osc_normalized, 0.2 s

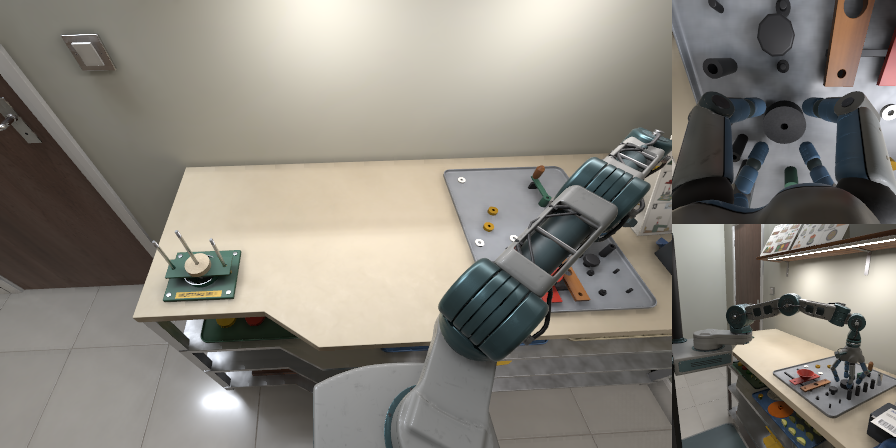R 525 -514 40, 0 0 -100, 71 71 0, 68, tips 0 -43 157, 43 0 157, 0 43 157, -44 0 157. Base. Head -3 52. Camera 16 159 731, 62 -3 -78, -5 -100 0

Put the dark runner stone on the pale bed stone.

[0.000, -0.002, -0.051, 0.000, 0.000, 0.000, 0.15, 0.000, 0.000, 0.000, 0.000, 0.000, 0.000, 0.000, 0.000, 0.000, 0.000, 0.000, 0.000, 0.000, 0.000, 0.000, 0.000, 0.000]
